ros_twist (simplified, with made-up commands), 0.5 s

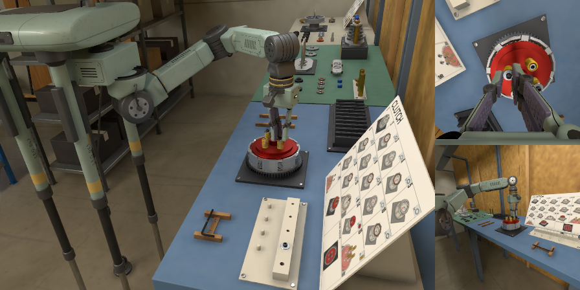R 712 -27 133, 0 0 -100, -94 33 0, 15. Base. Camera 834 -919 605, -29 82 -49, 95 29 -8

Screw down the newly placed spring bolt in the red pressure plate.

twist: {linear: {x: -0.002, y: 0.004, z: 0.001}, angular: {x: 0.00, y: 0.00, z: 2.21}}
gripper: {position: 0.015}
cmd_vel: {linear: {x: 0.000, y: 0.000}, angular: {z: 0.000}}
